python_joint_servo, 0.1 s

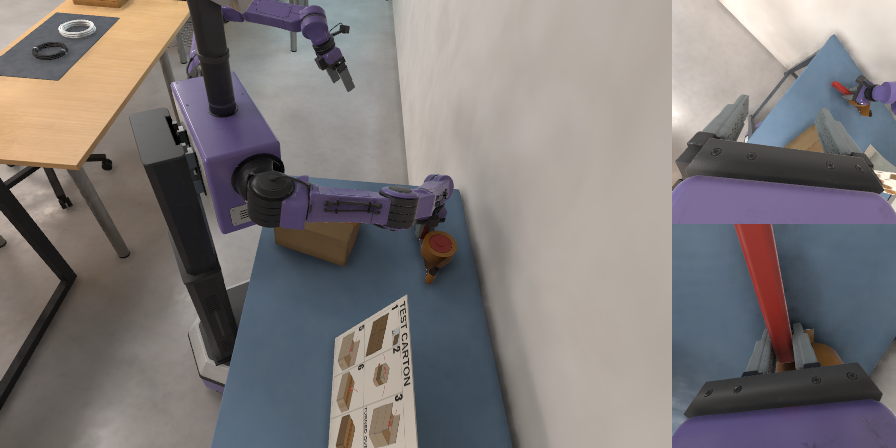R joints 83 25 63 58 78 75 -60, 604 -220 20, -2 -4 -100, 95 -31 0, 26. L joints 147 66 49 122 81 76 33, 495 227 364, 42 -20 -88, 0 -97 23, 94. Torso joints 795. Base. Camera -107 -830 1054, 33 56 -76, 89 -45 6
right.servo_j([1.447, 0.438, 1.106, 1.018, 1.367, 1.305, -1.047])
right.gripper.move(0.026)
left.servo_j([2.561, 1.145, 0.855, 2.128, 1.418, 1.323, 0.568])
left.gripper.move(0.094)
torso.move(0.795)
base.move(0.000, 0.000, 0.000)

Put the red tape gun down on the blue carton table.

right.servo_j([1.440, 0.447, 1.112, 1.024, 1.367, 1.284, -1.041])
right.gripper.move(0.056)
left.servo_j([2.560, 1.144, 0.856, 2.127, 1.419, 1.323, 0.568])
